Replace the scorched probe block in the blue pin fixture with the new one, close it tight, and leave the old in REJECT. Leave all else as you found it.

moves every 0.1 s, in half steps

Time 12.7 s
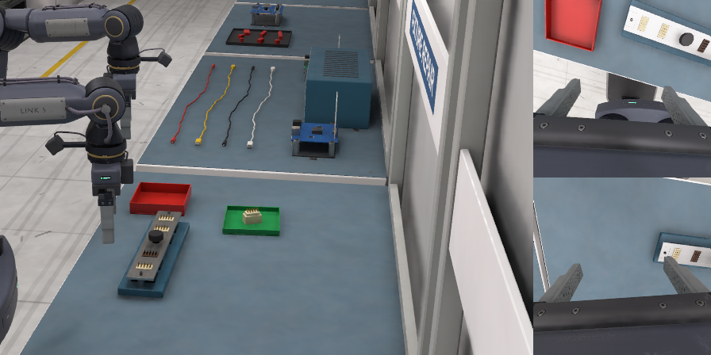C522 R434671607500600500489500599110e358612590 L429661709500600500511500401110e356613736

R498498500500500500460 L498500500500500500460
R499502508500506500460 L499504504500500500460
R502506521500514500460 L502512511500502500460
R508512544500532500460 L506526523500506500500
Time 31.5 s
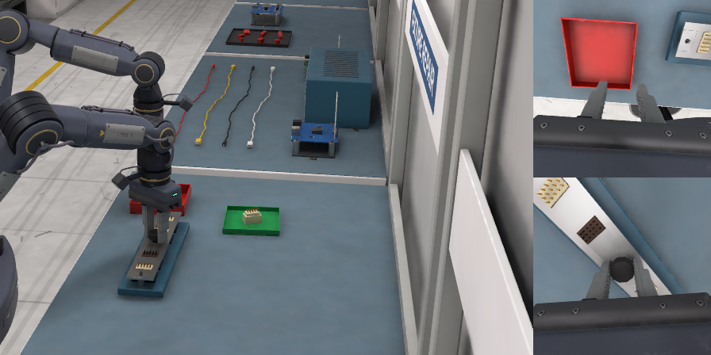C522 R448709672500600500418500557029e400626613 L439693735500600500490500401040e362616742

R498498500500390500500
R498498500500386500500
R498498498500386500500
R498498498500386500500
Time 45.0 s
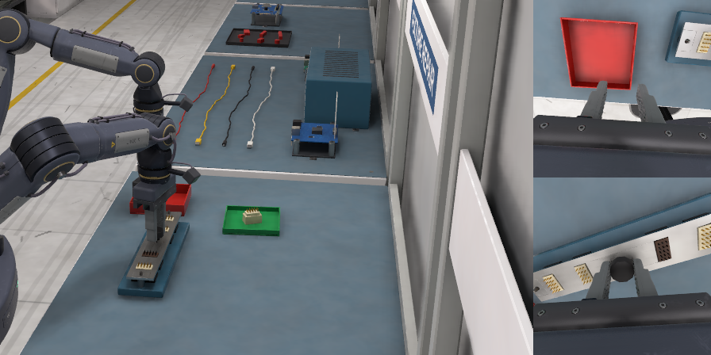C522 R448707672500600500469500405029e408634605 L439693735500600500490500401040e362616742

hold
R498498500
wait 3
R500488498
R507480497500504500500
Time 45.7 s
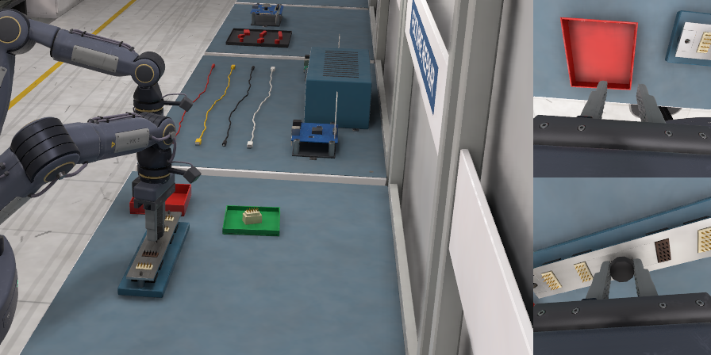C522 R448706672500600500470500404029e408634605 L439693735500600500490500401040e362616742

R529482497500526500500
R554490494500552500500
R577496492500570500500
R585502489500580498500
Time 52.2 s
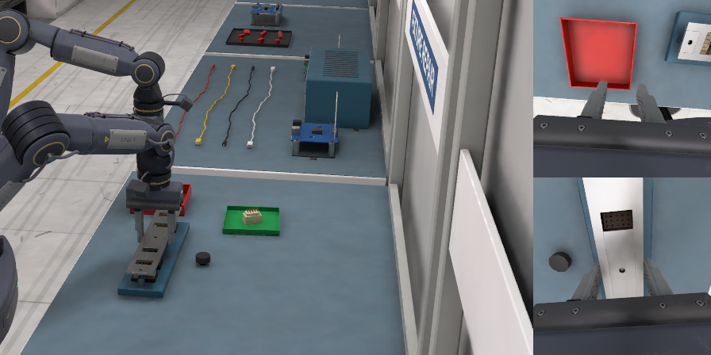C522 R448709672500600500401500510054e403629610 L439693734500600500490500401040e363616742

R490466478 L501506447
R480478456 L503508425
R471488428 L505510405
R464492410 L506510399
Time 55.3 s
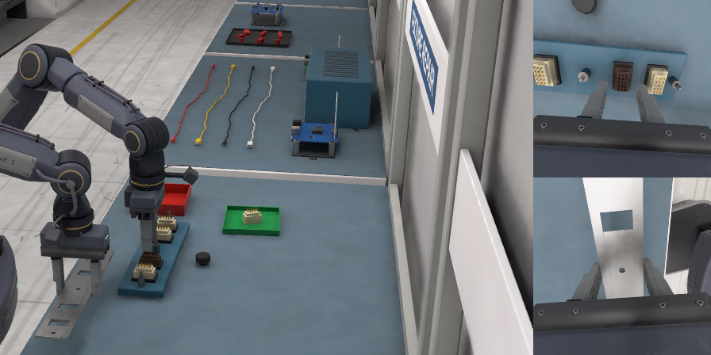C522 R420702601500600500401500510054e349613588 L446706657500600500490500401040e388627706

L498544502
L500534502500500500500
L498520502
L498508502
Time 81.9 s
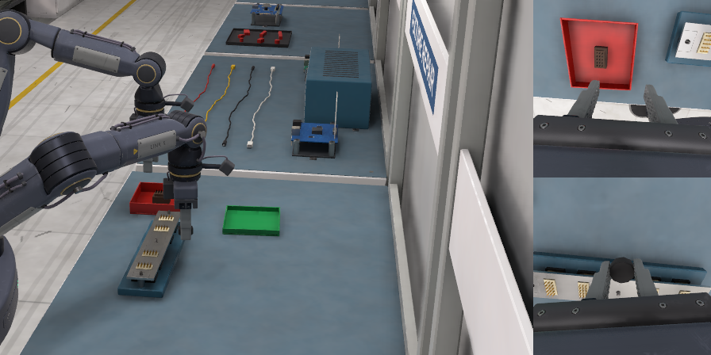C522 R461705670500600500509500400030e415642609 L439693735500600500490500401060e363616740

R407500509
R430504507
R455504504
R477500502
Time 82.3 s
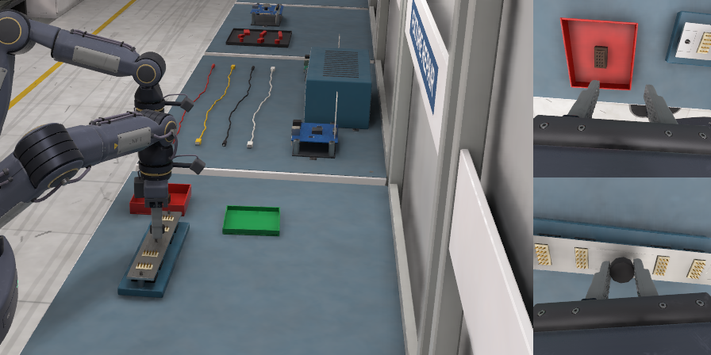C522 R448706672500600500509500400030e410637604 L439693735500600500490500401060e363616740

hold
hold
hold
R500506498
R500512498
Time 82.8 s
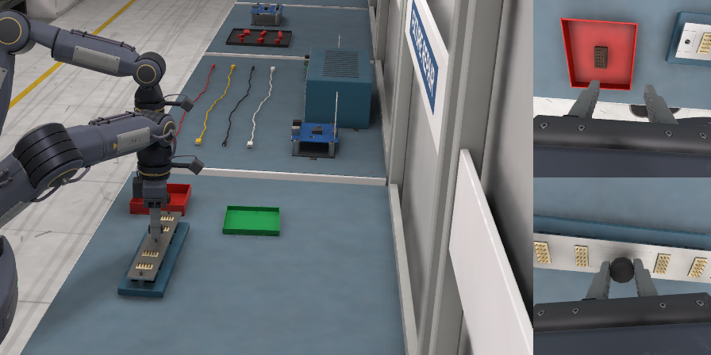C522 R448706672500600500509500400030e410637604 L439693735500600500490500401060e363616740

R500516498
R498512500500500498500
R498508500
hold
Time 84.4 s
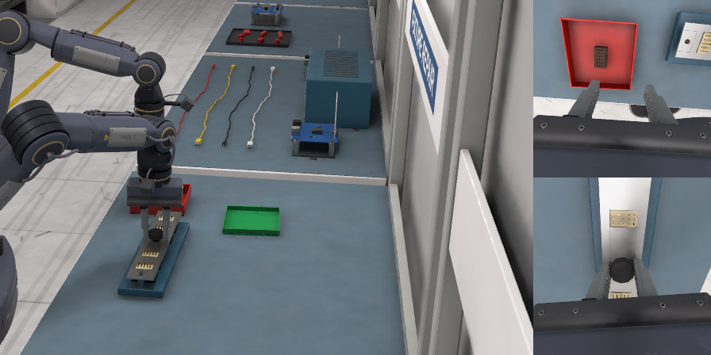C522 R448709672500600500400500508030e403629611 L439693735500600500490500401060e363616740

R500500500500608498500
R500500500500610500500
R500500500500610498500
R500500500500610498500
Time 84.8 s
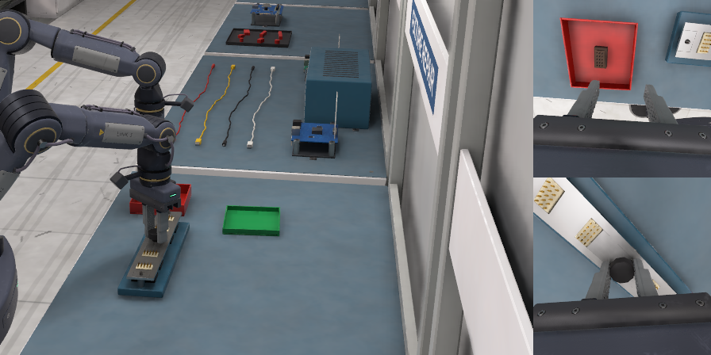C522 R448709672500600500436500577030e400626615 L439693735500600500490500401060e363616740

R500500500500608498500e489490514
R500500500500608498500
R500500500500608498500
R500500500500610498500
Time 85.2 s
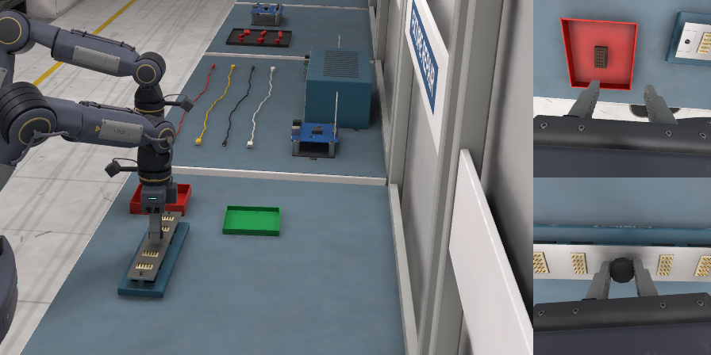C522 R448709672500600500510500600030e397624618 L439693735500600500490500401060e363616740

R500500500500610498500
R500500500500608498500
R500500500500610500500
R500500500500608500500
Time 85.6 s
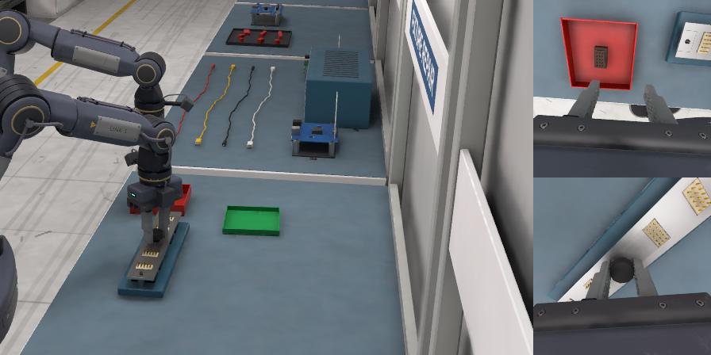C522 R448709672500600500578500562030e393621623 L439693735500600500490500401060e363616740

R500500500500606498500
R500500500500608498500
R500500500500608500500
R500500500500608500500
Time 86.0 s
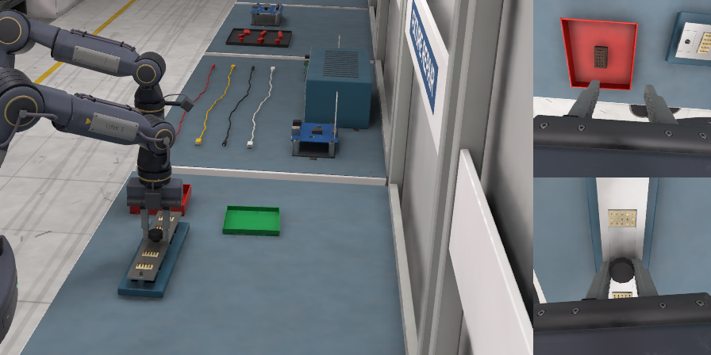C522 R448709672500600500599500489030e390620628 L439693735500600500490500401060e363616740

R500500500500600498511
R500500500500556498500
R498500500500504500500e505502497
R498500500500448500500e513504482
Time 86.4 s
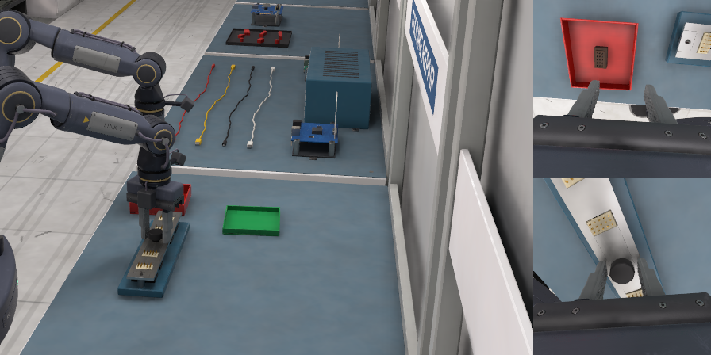C522 R448709672500600500593500463041e388620631 L439693735500600500490500401060e363616740

R498498498500410500500
R498498498500394498500
R498498500500392498500
R498498500500390500500
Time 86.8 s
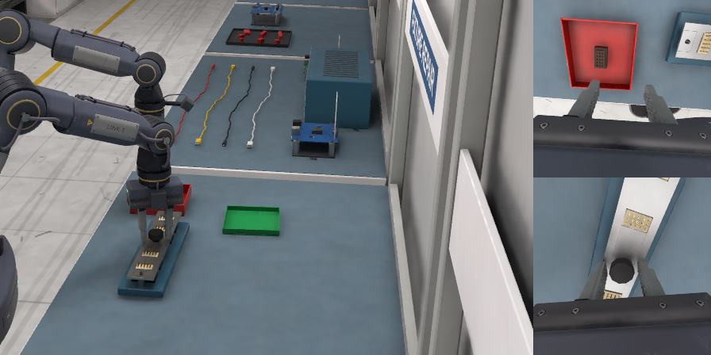C522 R448709672501600500592499538041e391620626 L439693735500600500490500401060e363616740

R498500500498390500500
R498500498498390500500
R496500497500390500500
R498498498500390500500
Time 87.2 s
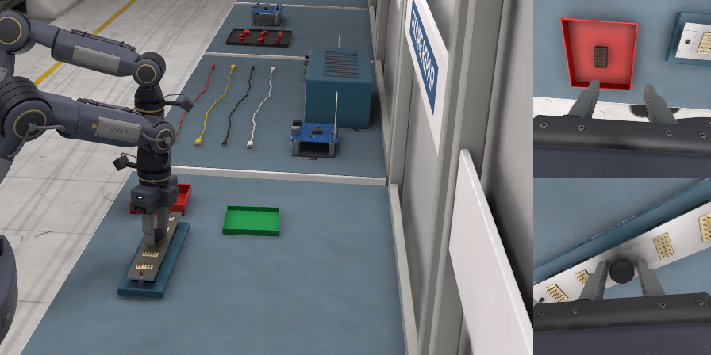C522 R448709672501600500536500593041e394622621 L439693735500600500490500401060e363616740

R498498500500390500500
R498498500500390500500
R498500500500392500500
R498500500498392500500e522518478
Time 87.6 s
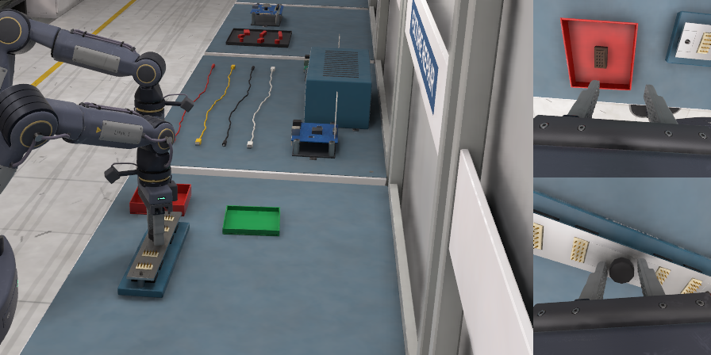C522 R448709672500600500458500591041e397624617 L439693735500600500490500401060e363616740

R498500500498390500500
R500498498500388500500
R498498498500392500500
R498498500500388500500
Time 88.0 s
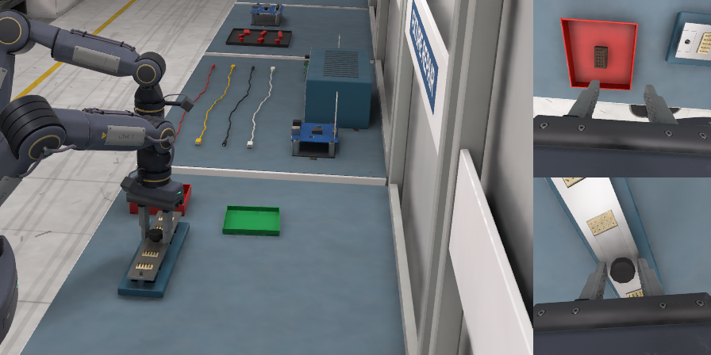C522 R448709672500600500405500532041e401627612 L439693735500600500490500401060e363616740

R498500500500388500500
R498500500498388500500
R498498498498390500500
R498498500500390500500
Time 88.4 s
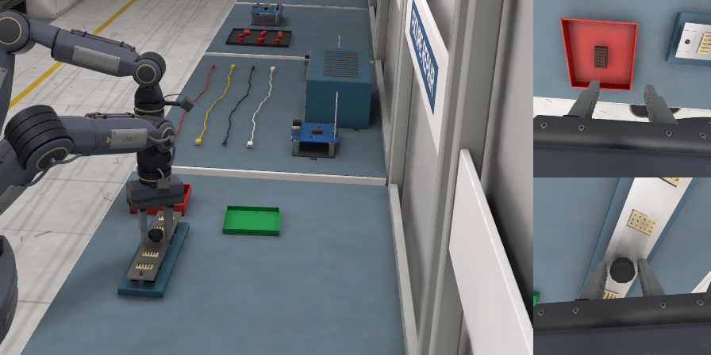C522 R448709672500600500412500452041e405631609 L439693735500600500490500401060e363616740

R498500500500390500500
R498500500500392500500
R498498498500390500500e522524482
R498498500500390500500
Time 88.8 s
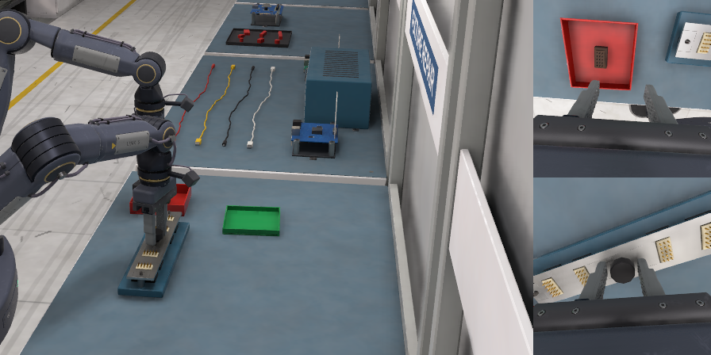C522 R448709672500600500474500403041e409635606 L439693735500600500490500401060e363616740

R498500500500396500460
R498500500500428500500
R498498500500462500500
R498498500500486500500
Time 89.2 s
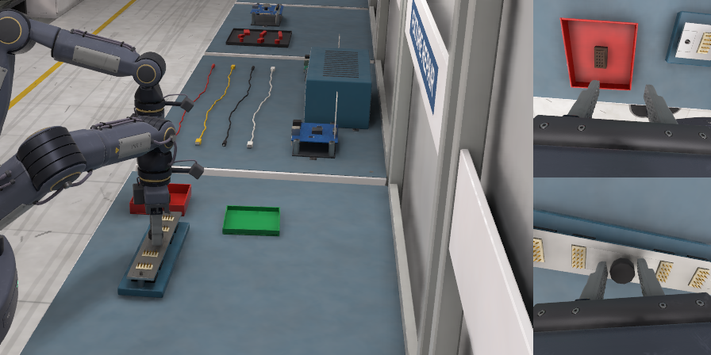C522 R448709672500600500519500402033e411638604 L439693735500600500490500401060e363616740

hold
hold
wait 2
R498500500500546500500
R498500500500592500500
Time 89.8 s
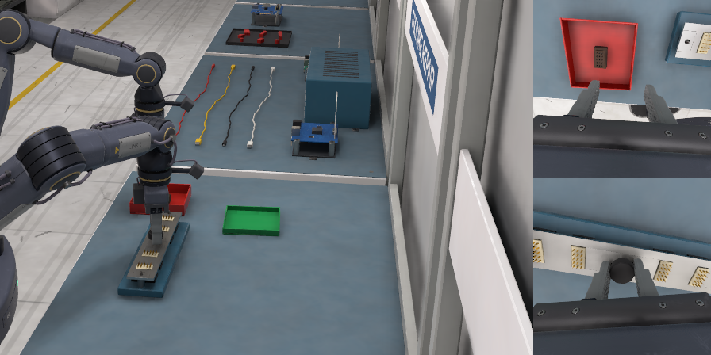C522 R448709672500600500508500400031e411637604 L439693735500600500490500401060e363616740

R498500500500614498500
R498500500500612498500e486484512
R498500500500612500500
R498500500500612500500
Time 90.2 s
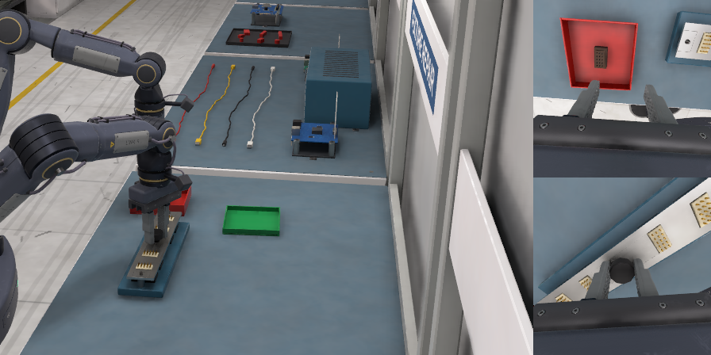C522 R448709672500600500431500427031e407633607 L439693735500600500490500401060e363616740

R498500500500612498500
R498500502500612498500
R498500502500614498500
R498500502500614498500
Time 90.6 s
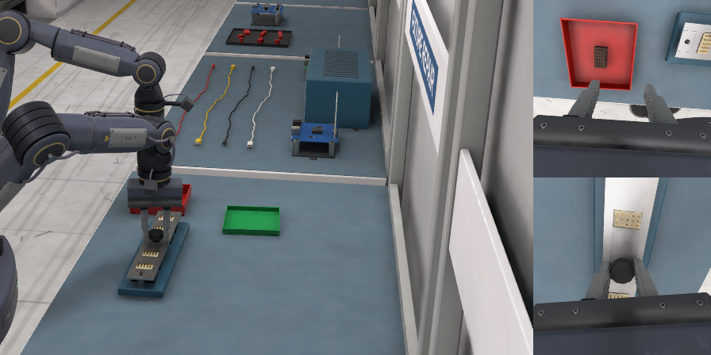C522 R448709672500600500400500501031e403629611 L439693735500600500490500401060e363616740

R498500502500614498500
R500500500500612498500
R500500500500612498500
R500500500500612498500e489490516
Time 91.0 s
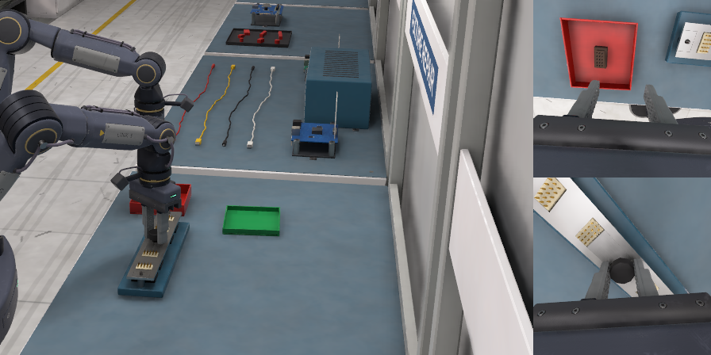C522 R448709672500600500434500575031e399626615 L439693735500600500490500401060e363616740

R500500500500614498500
R500500500500616498500
R500500500500614498500
R500500500500612500500
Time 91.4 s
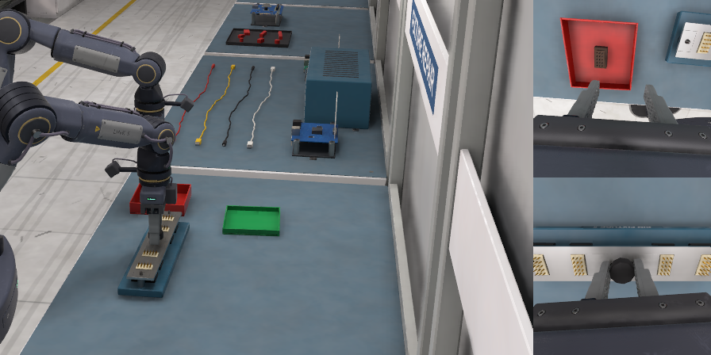C522 R448709672500600500511500599031e396623619 L439693735500600500490500401060e363616740

R500500500500612500500
R500500500500614498500
R500500500500614500500
R500500500500612500500
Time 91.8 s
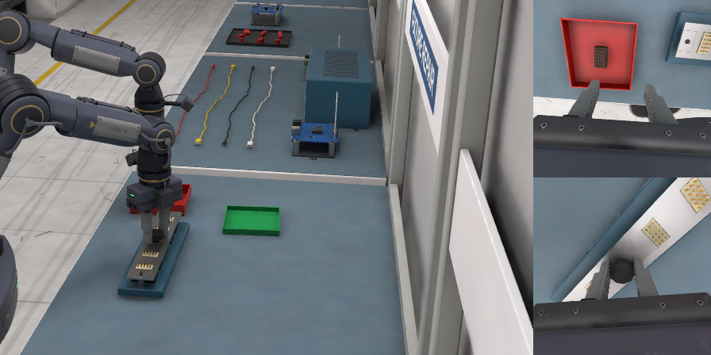C522 R448709672500600500581500559031e393621624 L439693735500600500490500401060e363616740

R498500500500614500500
R498500500500612500500
R498500498500614500500e488498522
R498498498500604500511
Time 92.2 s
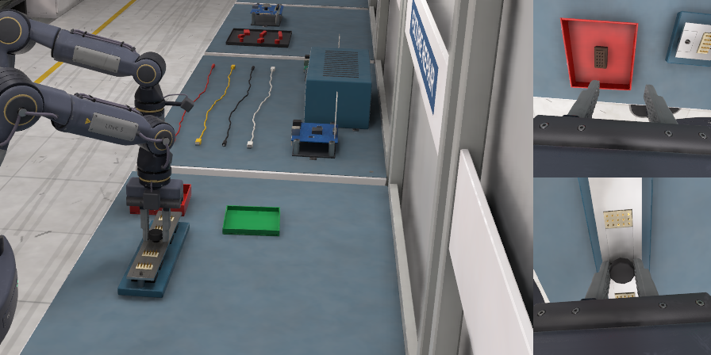C522 R448709672500600500598500481031e389620629 L439693735500600500490500401060e363616740

R498498500500562500500
R498498500500506500500
R498498500500448500500
R498498500500410500500
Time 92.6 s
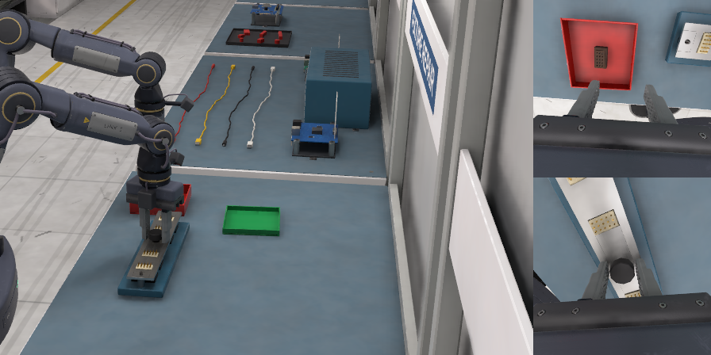C522 R448709672500600500595500470041e389620630 L439693735500600500490500401060e363616740

R498500498500392500500
R498500498500390500500
R498498498500392500500
R498498498500388500500
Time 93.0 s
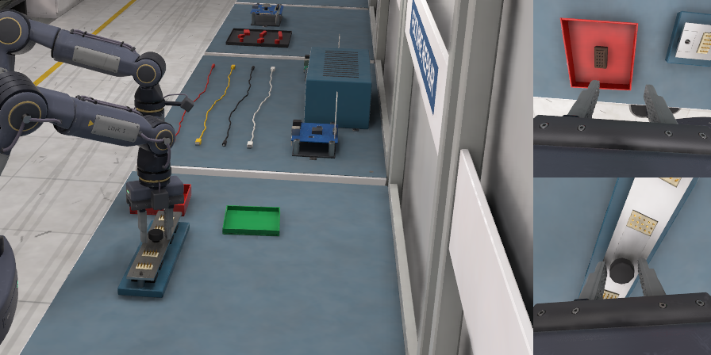C522 R448709672500600500588500547042e392621625 L439693735500600500490500401060e363616740

R498500500500388500500
R498500500500390500500
R498498500500390500500
R498498498500390500500e521512475
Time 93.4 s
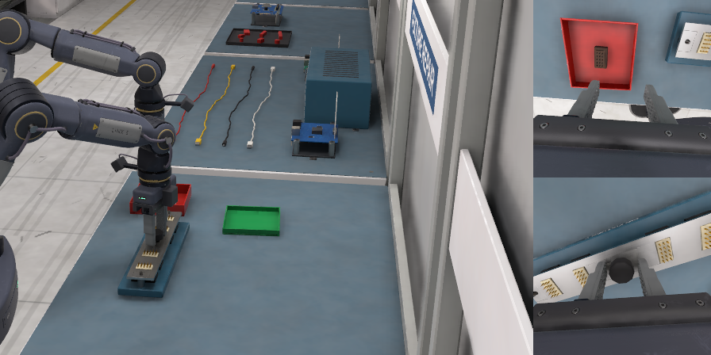C522 R448709672500600500526500597042e395623620 L439693735500600500490500401060e363616740

R498500498500390500500
R498500498500390500500
R498500500500390500500
R498498500500390498500
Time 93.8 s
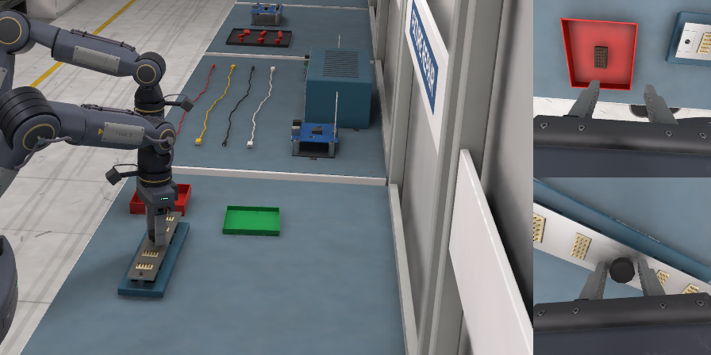C522 R448709672500600500449500586042e399625616 L439693735500600500490500401060e363616740

R498498500500388498500
R498498500498390500500
R498500500498392500500
R498500500500390500500e522520480
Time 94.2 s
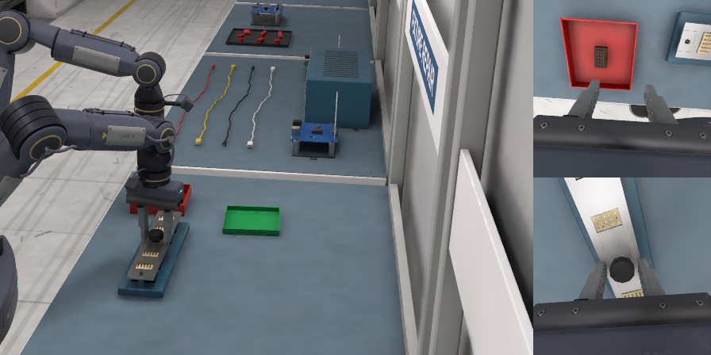C522 R448709672500600500402500521042e402628612 L439693735500600500490500401060e363616740

R498500498500392500500
R498498498500390500500
R498498500500392500500
R498498500500388500500
